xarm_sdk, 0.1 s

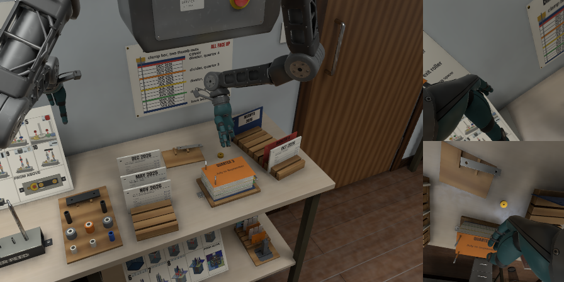R 133 -144 133, -94 26 -21, 15 -25 -96, 13, tips 15 33 124, 24 60 126, 6 61 126, -10 40 66. L 284 348 296, 0 0 -100, -100 0 0, 96, tips 15 12 123, 21 -106 124, 4 -106 125, -13 -107 122. Base. Camera -777 295 915, 73 -31 -61, -39 -92 0
right.set_servo_cartesian([133.3, -143.6, 132.6, -102.7, 11.2, 72.3])
right.set_gripper_position(112)
right.move_thumb(14.5, 32.8, 124.3)
right.move_index(23.5, 60.4, 125.6)
right.move_middle(6.5, 60.6, 125.5)
right.move_ring(-10.0, 40.3, 65.8)
left.set_servo_cartesian([284.2, 348.0, 295.5, -180.0, 0.0, -90.0])
left.set_gripper_position(850)
left.move_thumb(15.1, 12.0, 123.1)
left.move_index(21.1, -105.7, 124.2)
left.move_middle(4.0, -106.2, 125.3)
left.move_ring(-12.5, -106.9, 121.5)
base.move(0.0, 0.0, 0.0)

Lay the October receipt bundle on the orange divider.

right.set_servo_cartesian([134.6, -145.3, 148.1, -111.8, 8.3, 74.3])
right.set_gripper_position(114)
right.move_thumb(14.6, 32.5, 124.8)
right.move_index(23.5, 60.4, 125.7)
right.move_middle(6.5, 60.5, 125.6)
right.move_ring(-10.0, 40.2, 65.9)
left.set_servo_cartesian([283.6, 347.4, 295.4, -180.0, 0.0, -90.0])
base.move(0.0, 0.1, 0.0)
